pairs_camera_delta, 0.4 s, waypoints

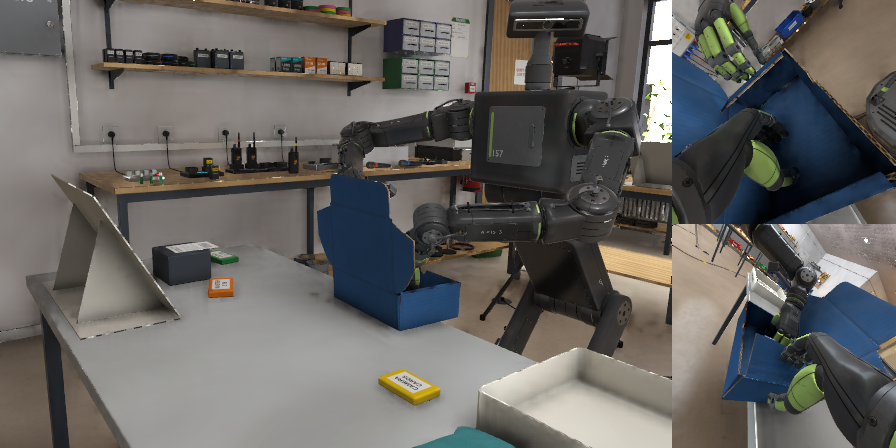R 82 69 1333, 5 99 -15, 20 -15 -97, 55, tips 15 12 125, 21 81 126, 4 82 125, -13 83 122, -28 84 109. L 134 173 1201, -1 98 19, 53 17 -83, 50, tips 15 -14 124, 21 -79 126, 4 -80 125, -13 -79 122, -28 -82 109. Base. Camera 1202, 1 -98 -20

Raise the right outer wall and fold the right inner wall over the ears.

R: position x=-5 y=+27 z=-10 rotation rx=+1.4 ry=-16.5 rz=-2.8 grip=-14 thumb thumb_x=+0 thumb_y=+3 thumb_z=+0 index index_x=+0 index_y=-2 index_z=+0 middle middle_x=+0 middle_y=-3 middle_z=+0 ring ring_x=+0 ring_y=-3 ring_z=+0 little little_x=+0 little_y=-2 little_z=+0 | L: position x=+5 y=+14 z=+0 rotation rx=-1.5 ry=+0.6 rz=-1.4 grip=-1 thumb thumb_x=+0 thumb_y=+1 thumb_z=+1 index index_x=+0 index_y=+4 index_z=+0 middle middle_x=+1 middle_y=-2 middle_z=+1 ring ring_x=+0 ring_y=+0 ring_z=+0 little little_x=-1 little_y=+1 little_z=+0 | base forward=+0 left=+0 turn_left=+0.0
